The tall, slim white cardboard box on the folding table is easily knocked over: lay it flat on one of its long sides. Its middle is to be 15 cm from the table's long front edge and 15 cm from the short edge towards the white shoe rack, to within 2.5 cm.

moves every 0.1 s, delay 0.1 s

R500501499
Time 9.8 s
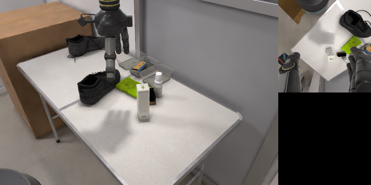C537 R478591417501600500506500600152t500408676i530590678m500590678r470590678e387458378

R499501499501500498500t500503500i500497500m500497500r500497500
R498501500503500494500t500507500i500493500m500493500r500493500
R496502500505499490500t500510500i500490500m500490500r500490500
R495505500507499486500t500510499i500490499m500490499r500490499
R493509500508499484500t500509499i500490499m500490499r500490499
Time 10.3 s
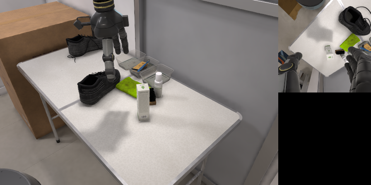C537 R477592418513599506505493600138t500418676i530579678m500579678r470579678e381454376

R492513501508500482500t500508500i500490500m500490500r500490500
R490517502508500482500t500507500i500490500m500490500r500490500
R489521502507500481500t500507500i500489500m500489500r500489500
R490523501506500482500t500507500i500488500m500488500r500488500
R490523502504499484500t500507499i500495500m500495500r500495500
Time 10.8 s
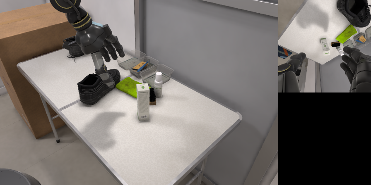C537 R473600420543588518500480598111t500428676i530563678m500563678r470563678e374450375

R492523502503499486500t500508499i500495500m500495500r500495500
R492526503502500485500t500509500i500498500m500498500r500498500e507511544
R491530502501500483500t500499500i500497500m500497500r500497500e514518550
R493534501498500481500t500499500i500499500m500499500r500499500e520526556
R495534501497500480500t500501500e526535560
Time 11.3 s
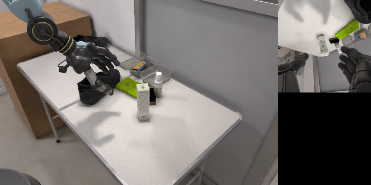C537 R469613422565572522493478597101t500434676i530559678m500559678r470559678e380457393

R497533501496500480500e528542561
R499531502495500480500t500506500i500498500m500498500r500498500e531547556
R502528502494500480500t500503500i500500501m500500501r500500501e531551550
R505525501493500480500t500503500i500501500m500501500r500501500e529554548
R507520500493499482500t500501500i500501500m500501500r500501500e522553546
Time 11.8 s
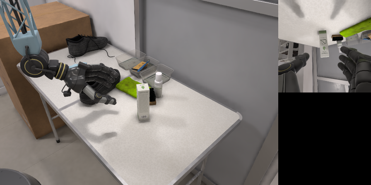C537 R470627423586548517487490599097t500438676i530558678m500558678r470558678e395479416

R507516501494499484500
R507512501496500486500
R505510500497500489500
R504506499498500493500
hold
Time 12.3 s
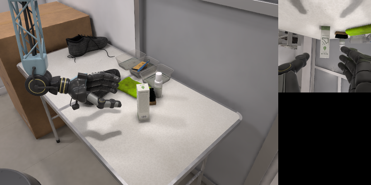C537 R473632424594530515484500599097t500439676i530559678m500559678r470559678e402497429

hold
hold
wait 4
R500501498
hold
hold
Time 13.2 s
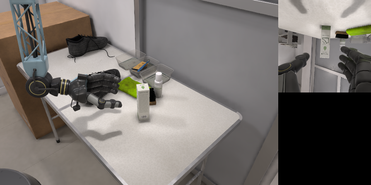C537 R473633424594530515485500599097t500439676i530559678m500559678r470559678e402497429

R502502500
R512506501500501499500t500504500i500496500m500496500r500496500
R523510503t500508500i500493500m500493500r500493500
R533514505t500510500i500490500m500490500r500490500
R537516506t500510500i500489500m500489500r500489500
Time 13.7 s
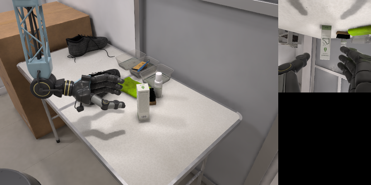C537 R480635425595529514486500599088t500443676i530554678m500554678r470554678e404502429

R536515505i500488500m500488500r500488500
R531512504t500508500i500495500m500495500r500495500
R524509503t500504500i500495500m500495500r500495500
R518507502t500505500i500496500m500496500r500496500
R509504500t500505500
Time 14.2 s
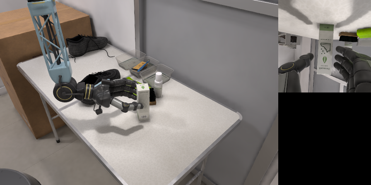C537 R496641428595529514486500599066t500453676i530543678m500543678r470543678e409508429

R503501499t500501500i500499500m500499500r500499500
Rt500503500i500498500m500498500r500498500
Ri500499500m500499500r500499500
hold
Ri500498500m500498500r500498500
Rt500504500i500495500m500495500r500495500
Rt500505500i500495500m500495500r500495500
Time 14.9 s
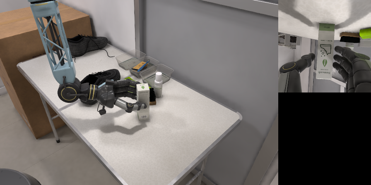C537 R498642428595529514485500599058t500457676i530539678m500539678r470539678e409509428

Rt500505500i500495500m500495500r500495500
Rt500505500i500495500m500495500r500495500
Rt500506500i500494500m500494500r500494500
Rt500506500i500495500m500495500r500495500
Rt500501500i500494500m500494500r500494500
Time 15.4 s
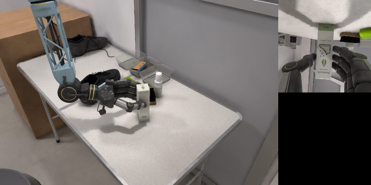C537 R497642428595529514485500599044t500464676i530531678m500531678r470531678e409509428

Rt500503499i500499499m500499499r500499499
Rt500506498i500498499m500498499r500498499
Rt500510498i500498499m500498499r500498499
R500500499i500496499m500497499r500497499
R499494498500501504500t500509498m500496499r500496499
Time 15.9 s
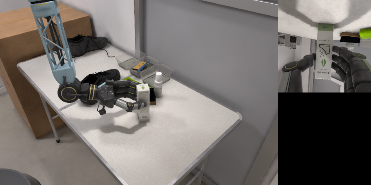C537 R497642428595529514485500599042t500465676i530530678m500530678r470530678e409508428

R498487496500502508500
R498483492499503513500
R500485489498503517500
R502486486498503519500
R502487483498504520500e484462476
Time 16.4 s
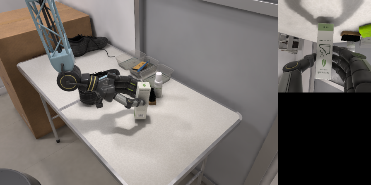C537 R497636425588547509489500599042t500466676i530530678m500530678r470530678e403490420

R504490480498504520500e487468476
R506492477499503520500e490476479
R507495475499503521500e494483482
R507497474498502521500
R508500473498502521500
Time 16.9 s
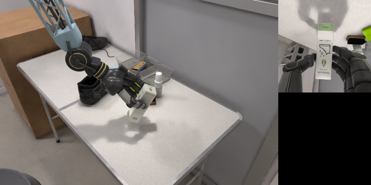C537 R499632414567574503495501600042t500466676i530530678m500530678r470530678e399477405

R508503471498502521500
R509505471499501520500
R509507472499500520500
R509509472499500521500
R509511473499500521500
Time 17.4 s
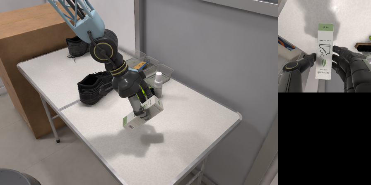C537 R503634399537593499496502600042t500466676i530530678m500530678r470530678e407480393

R509513475499499520500
R509515476499498520500
R508516479499498520500e528539495
R508518481499497520500e529545497
R507519485499497519500
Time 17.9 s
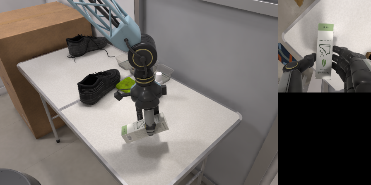C537 R507641387502600497492503600042t500466676i530530678m500530678r470530678e421497386

R506519487500497518500
R504518490500497516500
R502517492500497513500
R502517495500498509500
R501516497500499505500
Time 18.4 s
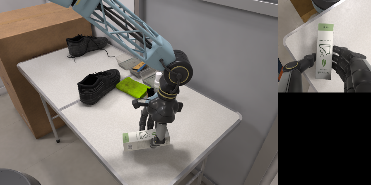C537 R509649382474596496486500599042t500466676i530530678m500530678r470530678e432519381

R500511499
hold
hold
R500506499
R500511499
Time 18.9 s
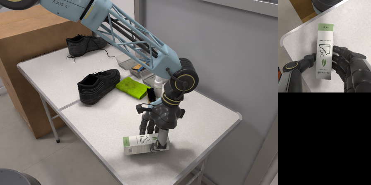C537 R509653382471596496486500599042t500466676i530530678m500530678r470530678e433522381

R500513499
R500511499
R500508499
R500507499
hold
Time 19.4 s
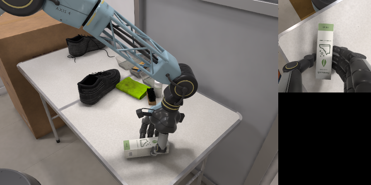C537 R509658382471596496486500599042t500466676i530530678m500530678r470530678e434526381

hold
R499501499
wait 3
Rt500504499i500498499m500498499r500498499
R500502499t500499500i500499500m500499500r500499500
Ri500501500m500501500r500501500
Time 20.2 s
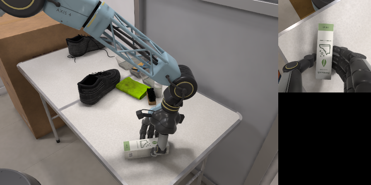C537 R509659382471596496486500599042t500465676i530531678m500531678r470531678e434526381

R500503499t500499500
R499502499t500499500i500501500m500501500r500502500
R499501499t500499500i500502500m500502500
R500499499t500495500i500505500m500505500r500505500
R500497500t500492500i500509500m500509500r500509500
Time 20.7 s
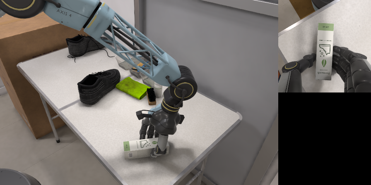C537 R509659381471596496486500599046t500463676i530533678m500533678r470533678e434526381

R500490500t500489500i500511500m500511500r500511500
R499482499t500488500i500512500m500512500r500512500
R500472499t500488500i500512500m500512500r500512500
R500463499t500488500i500512500m500512500r500512500e492478507
R500455499t500488500i500512500m500512500r500512500e489474508
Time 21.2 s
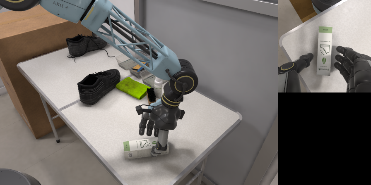C537 R509650382471596496486500599076t500449676i530549678m500549678r470549678e432518381

R500451500t500490500i500510500m500510500r500510500
R500457500
R500467499
R500483499
hold
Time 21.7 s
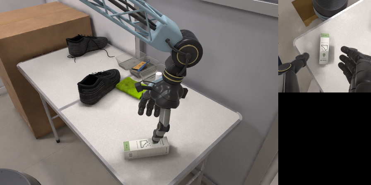C537 R509629382472596496486500599099t500438676i530560678m500560678r470560678e427507381

hold
R499501499
hold
hold
hold
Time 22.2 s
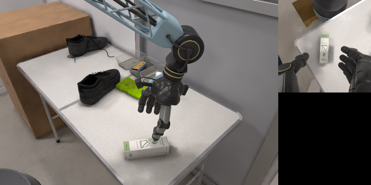C537 R509628382471596496486500599099t500438676i530560678m500560678r470560678e427507381

R500501499
hold
hold
hold
hold
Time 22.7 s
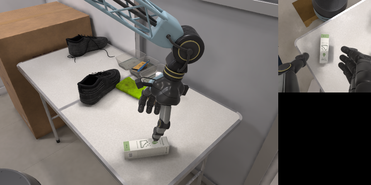C537 R509628382471596496486500599099t500438676i530560678m500560678r470560678e427507381

hold
hold
hold
hold
hold
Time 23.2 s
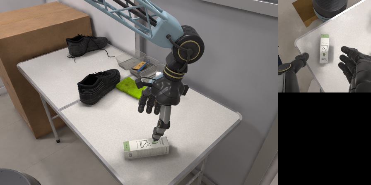C537 R509628382471596496486500599099t500438676i530560678m500560678r470560678e427507381

done
